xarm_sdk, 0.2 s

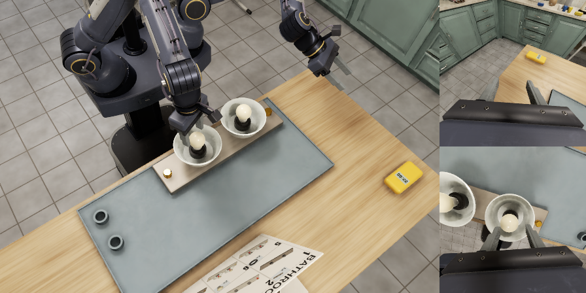R 475 -78 172, 5 3 -100, 38 -93 -1, 55. L 584 404 177, 74 38 -56, 46 -89 0, 60. Base. Camera 948 -348 1006, -41 31 -86, 59 80 1
right.set_servo_cartesian([474.9, -77.6, 171.6, -179.4, -3.1, 22.1])
right.set_gripper_position(427)
left.set_servo_cartesian([583.8, 404.0, 177.3, 179.6, -55.9, 27.7])
left.set_gripper_position(460)
base.move(0.0, 0.0, 0.0)

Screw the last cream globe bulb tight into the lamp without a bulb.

right.set_servo_cartesian([470.8, -113.9, 185.6, -177.4, -15.0, 24.8])
left.set_servo_cartesian([583.5, 403.8, 178.0, 179.6, -56.0, 27.7])
